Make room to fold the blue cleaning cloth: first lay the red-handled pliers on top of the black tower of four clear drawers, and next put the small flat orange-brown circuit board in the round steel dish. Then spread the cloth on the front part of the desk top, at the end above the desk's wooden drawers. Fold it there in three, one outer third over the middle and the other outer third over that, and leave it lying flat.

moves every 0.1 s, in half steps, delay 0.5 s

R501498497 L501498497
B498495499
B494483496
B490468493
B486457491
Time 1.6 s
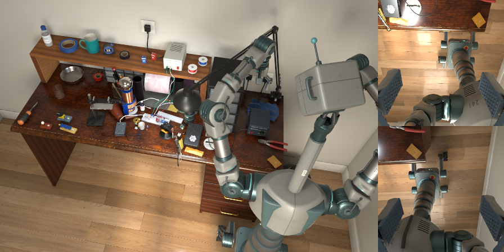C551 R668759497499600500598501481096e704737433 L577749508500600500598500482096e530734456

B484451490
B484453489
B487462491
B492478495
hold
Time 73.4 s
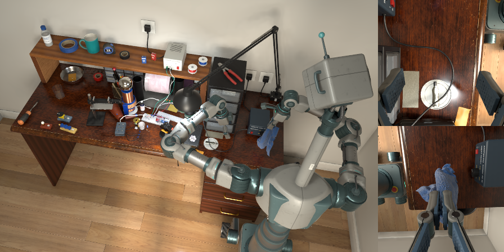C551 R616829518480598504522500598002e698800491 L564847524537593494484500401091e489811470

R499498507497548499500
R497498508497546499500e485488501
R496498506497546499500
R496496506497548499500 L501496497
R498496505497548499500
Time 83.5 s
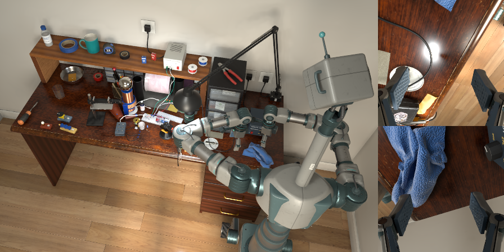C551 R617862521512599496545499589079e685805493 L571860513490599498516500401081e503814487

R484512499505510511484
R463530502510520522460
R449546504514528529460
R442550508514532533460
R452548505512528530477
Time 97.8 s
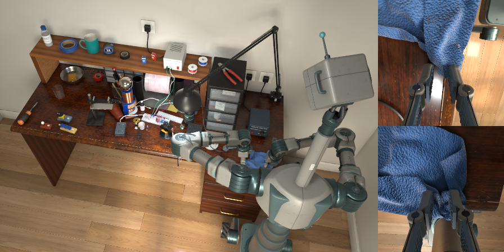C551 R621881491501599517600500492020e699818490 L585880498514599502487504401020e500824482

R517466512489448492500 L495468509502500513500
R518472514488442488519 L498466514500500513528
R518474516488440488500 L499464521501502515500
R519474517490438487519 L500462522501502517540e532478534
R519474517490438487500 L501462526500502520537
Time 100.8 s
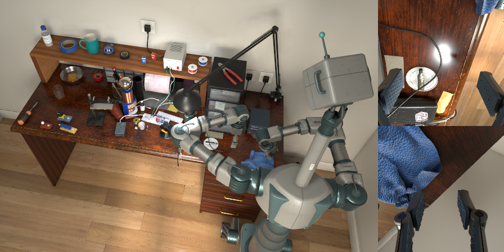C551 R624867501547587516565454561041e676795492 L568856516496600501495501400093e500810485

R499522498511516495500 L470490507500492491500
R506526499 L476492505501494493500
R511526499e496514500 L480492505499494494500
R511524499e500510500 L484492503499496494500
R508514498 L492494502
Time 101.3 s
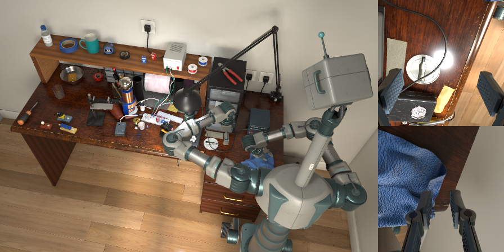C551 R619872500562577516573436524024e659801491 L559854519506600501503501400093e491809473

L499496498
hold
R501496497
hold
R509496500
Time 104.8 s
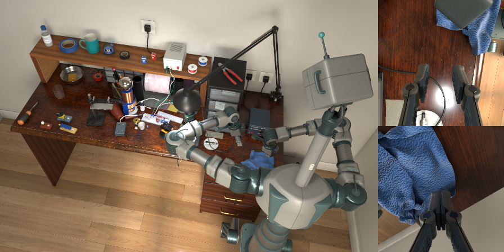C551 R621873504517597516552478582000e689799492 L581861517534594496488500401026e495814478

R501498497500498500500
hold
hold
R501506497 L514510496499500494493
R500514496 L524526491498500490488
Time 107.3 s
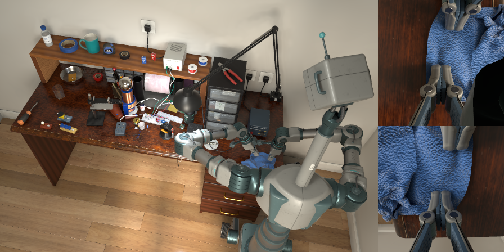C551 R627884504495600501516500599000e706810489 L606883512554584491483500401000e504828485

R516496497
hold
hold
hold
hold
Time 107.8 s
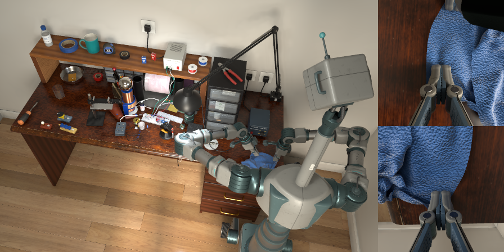C551 R634884503494600501516500599000e713810486 L606883512554584491483500401000e504828485

hold
R500500500
hold
R502498499
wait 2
R501494497500514500511e496492502
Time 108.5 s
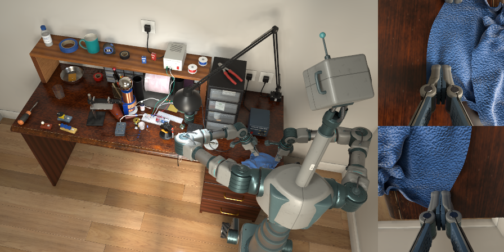C551 R636883503495600501516500599000e714810485 L606883512554584491483500401000e504828485

R500490496500528500516
R497492495501534502500
R497496495501538502513
R497496495501540502500
R497496493502542504503
R497498493502542504500
R499498494502538504500
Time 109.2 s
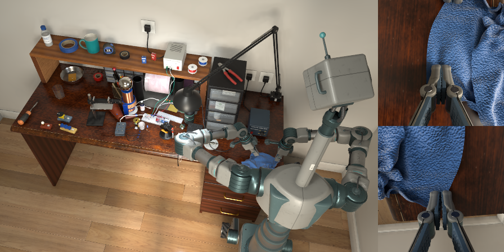C551 R636883503495600501523500597001e714809485 L606883512554584491483500401000e504828485

R500498496501524502500
hold
R502508499
R502516499
R501512497
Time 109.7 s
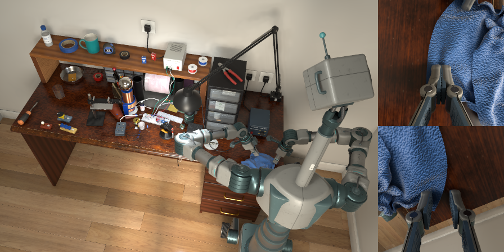C551 R635882502494600505561500579023e714810485 L606883512554584491483500401000e504828485

hold
hold
R503508501500500500476
hold
R504506500502500499500
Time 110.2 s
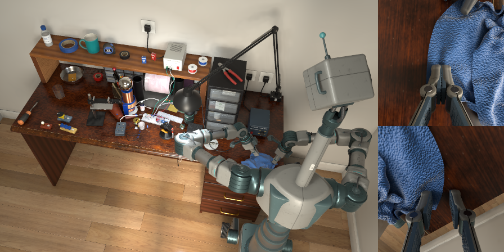C551 R634884501494600506569500572023e715812485 L606883512554584491483500401000e504828485

hold
hold
R502506499
hold
hold
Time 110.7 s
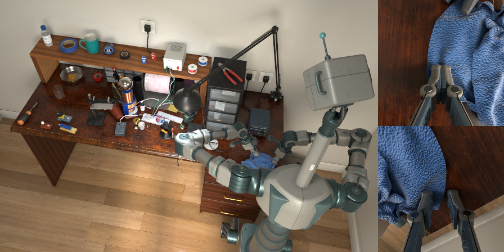C551 R634884501493600505569501572016e715812485 L606883512554584491483500401000e504828485

L505502496503500521500
L505500497506500541500e551482551
L504498500508500549500
L498496501508500549500
L486496504507500543500
L477498508506500537500
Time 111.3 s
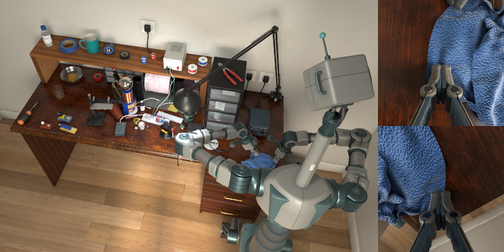C551 R634884501493600506569500572000e714812485 L606883512554584491483500401000e504828485

L475498508504502522500
L476498505501502511500
L475498503500500504500
L477498502
L487498500501500502500
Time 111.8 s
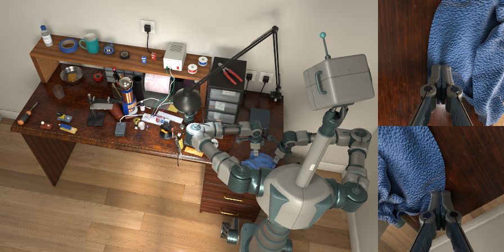C551 R634884501493600506569500572000e714812485 L606883512521598497484500401000e518823498

L497498499
hold
hold
L493498499499500498500
L484498499500500496512
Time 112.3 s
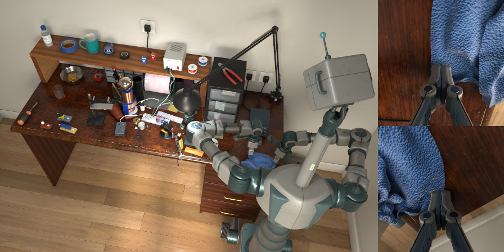C551 R634884501494600506569500572000e714812485 L598883514506600499484500401000e517821498

hold
L497496499
hold
L500498500500500500512
hold
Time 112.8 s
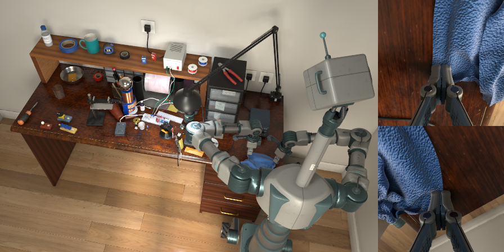C551 R634884501493600506569500572000e714812485 L597883514506600499483500401000e516821497

hold
hold
hold
L502504499
L502508499
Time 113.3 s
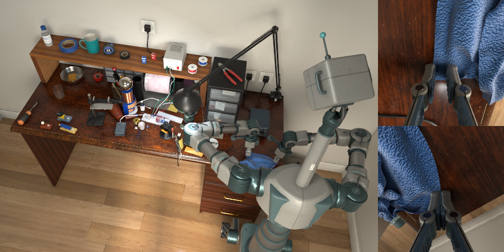C551 R634884501494600506569500572000e714812485 L595883514508600499483500401020e514821496

L501508497
hold
hold
L502508499498500501490
L502508499498500501490
L501508497500500500490
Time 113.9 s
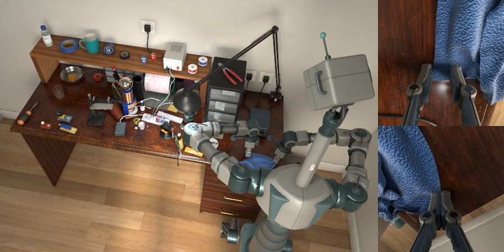C551 R634884501494600506569500572000e714812485 L595883514508600499483500401024e514821496

L501508497500500500492
L501508497500500500493
L501508497500500500493
hold
hold
hold
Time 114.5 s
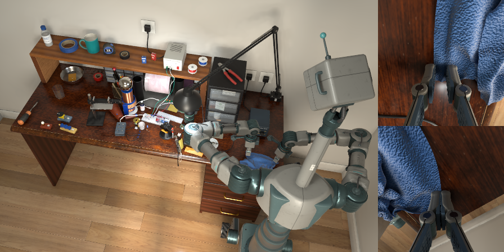C551 R634884501493600506569500572000e714812485 L595883514507600499483500401014e514821496

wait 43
R504494498500500500510
R504482498500500500513e498486501
R498472496e496482502
R494472492500500500512e495484503
R490476489
R489482485
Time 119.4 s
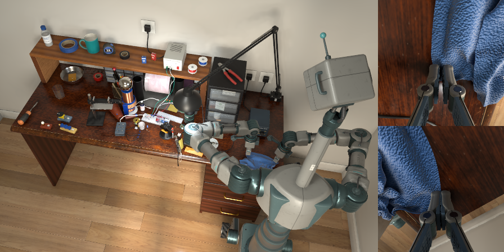C551 R634884501494600506569500572000e714812485 L595883514507600499483500401004e514822496

R493488490
hold
hold
hold
R491506504499500498500
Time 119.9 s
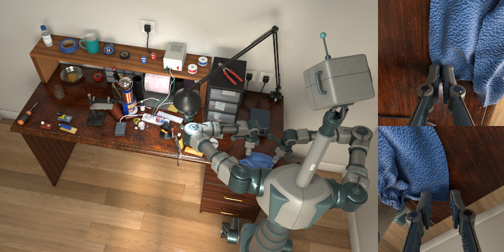C551 R633878500494600506569500572024e714808486 L595883514507600499483500401004e514822496

R480514509496500495500
R482520509495500494500
R489522505
R496524500497500499500
R499524498
R502516499
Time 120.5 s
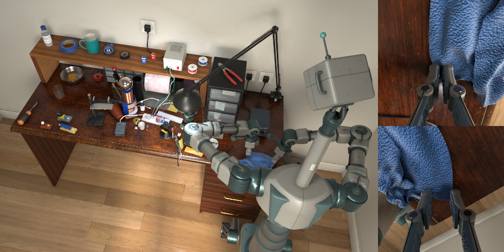C551 R631878499494600505569500572024e712808486 L595883514507600499483500401004e514822496

hold
hold
R503498501
R501486502
R495480504
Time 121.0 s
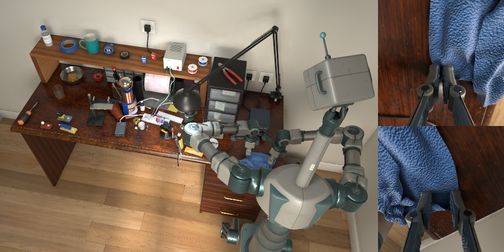C551 R628884501497600502569501572024e706811488 L595883514507600499483500401004e514822496

R492480506
R491494509
R493506508
R500512500
R508510494
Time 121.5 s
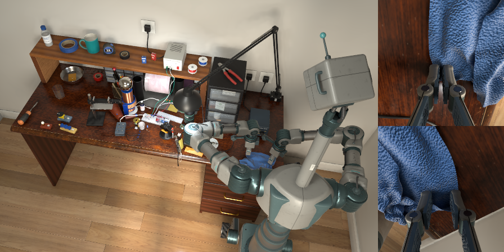C551 R628883501497600502569501572024e706811488 L595883514507600499483500401004e514822496

R513504490
R515502489
R513506490
R507510492e502502499
R505510496
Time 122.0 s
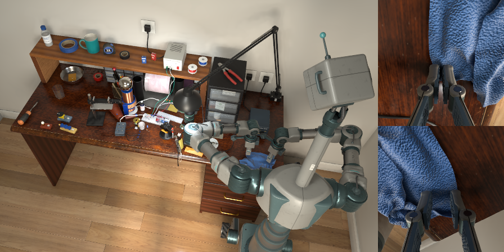C551 R626882503497600502569500572024e704811489 L595883514507600499483500401004e514822496

R505510496500500500500
hold
R505510496500500500490
R503510496497500499490
R503510496497500499490
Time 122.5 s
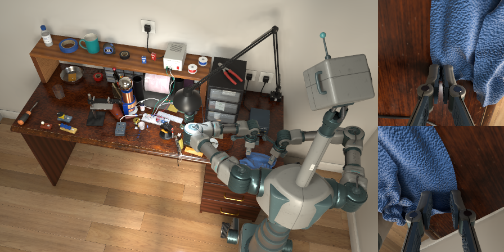C551 R629884501497600502569500572024e707811488 L595883514507600499483500401004e514822496

R503508496500500500493
R503508496500500500493
hold
R502508499498500501495
hold
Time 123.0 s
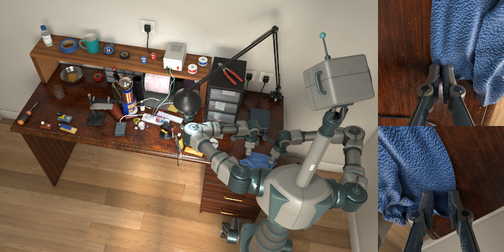C551 R629884501498600503569500572014e707811488 L595883514507600499483500401004e514822496

hold
hold
hold
hold
R502488499501490502500 L498488496500502500500
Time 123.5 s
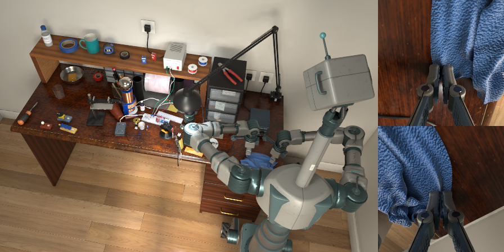C551 R629884500498600502569500572002e707811488 L595883514507600499483500401004e514822496

R501470502504480503500 L496468495499504498500
R502456504504476505500 L496454495499506498495
R501450502502476504500 L496448491501506497500e492474497
R497444499502476504500 L495444489e487472495
R496440500502474504500 L490440489499500498500e486470493
R495436498502472504500 L489434485498498496500
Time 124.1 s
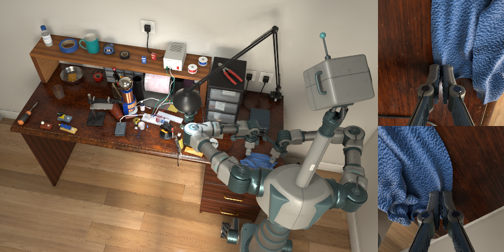C551 R629884500498600502568500573001e707811488 L595883514507600499483500401003e514821496

R494430496503472505500 L486430485498498496500
R492428493503472505500e502462495 L486428480499498498500
R490428489502474504500e498464496 L488430479499496498500
R490428485501482502500e496470497 L489430477
R491430480501490502500e498470496 L488430475497498499500
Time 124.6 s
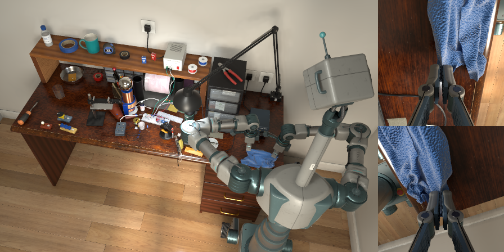C551 R628870502493600504548500588001e710803487 L593869512510600498479500402002e510814494

R493430477501492502500e496466495 L489430472
R492434475501492502500e496468495 L491434471497500499500e498490496
R494444478 L492442475499500498500e494480492
R496456482498496501500 L493456481e493472490
R499474489 L497474488e501486497
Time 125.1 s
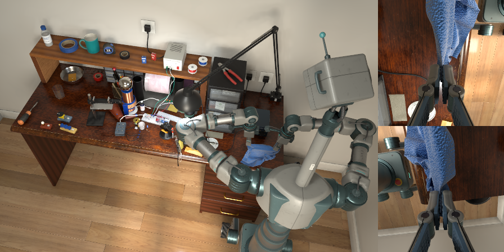C551 R626852500488599503527500596001e711794486 L589852508513599499482501402002e505806490

hold
R502500499
hold
L501498497500498500500
hold
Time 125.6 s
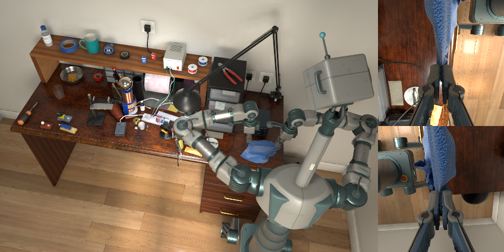C551 R623834494486599503520500598001e710785484 L586834501514599498483500401002e503799487

hold
R499510483493500499500 L500510482493500503500
R497524470488500499500 L499524470488500508500
R499538483 L501538484
R503548505 L504548505
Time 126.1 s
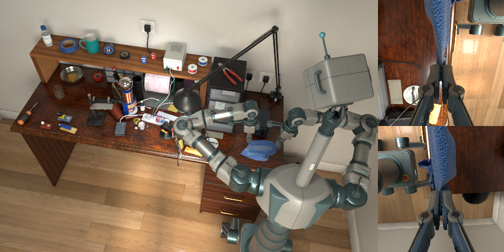C551 R623834494486599502520500598001e710785484 L586833501514599497484500401002e503799487

R506554522504498498500 L505554520504500498500
R506554532508500498500 L506554531508500498500
R506554537508500498500 L507554534509500500500
R510552540508500498500e502526504 L509552538508500498500
R511550541509500500500e499522503 L509552542508500498500
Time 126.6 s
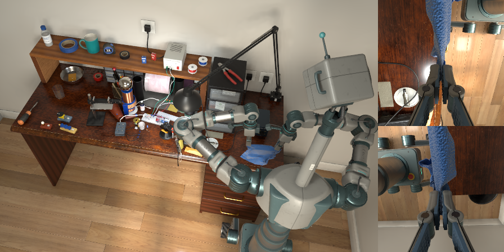C551 R623839491487599497520505598001e709788485 L586839497511599492484494401002e504801488

R510548544 L508550545508498498500
R508548545506500499500 L509548547506498499500
R509546547506500499500 L509546547506500499500
R509542547506500499500 L509544547506500499500e514514511
R510540544506500499500 L509540547508500498500
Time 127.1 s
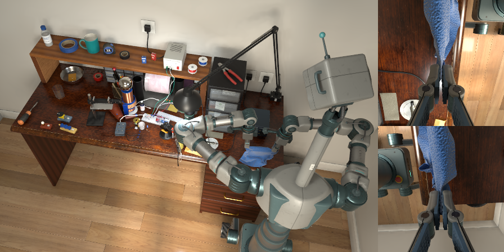C551 R624855500488599502520500598001e709796487 L587854506512599497483499401002e504809489

R509536542508500498500 L511536546508500498500
R509534542508500498500 L509534542508500498500
R508528540506500499500 L508530540508500498500
R508526536506500499500 L507526539506498499500
R506522532 L506520532504498500500
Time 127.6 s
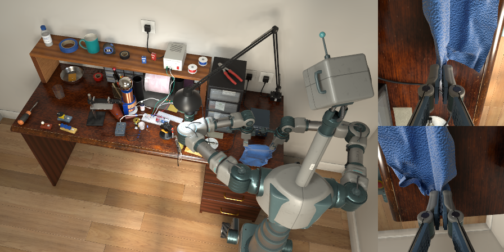C551 R626869513489599507520496598001e708804488 L589868519513599501484503401002e507814492

R506516526503500501500 L506516526
R504506514 L504508514
hold
hold
hold
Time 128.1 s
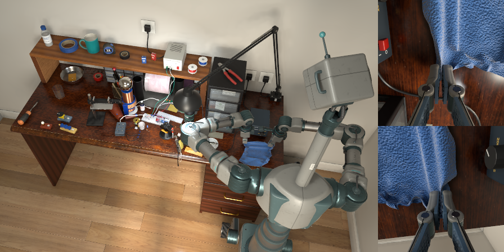C551 R628878524490599511520491598001e706810488 L591878530514599506484509402002e511819494

hold
hold
R501504497496500502500 L502502499498502501500
R501512497494500501518 L503508501496502500500
L503506501496500500500
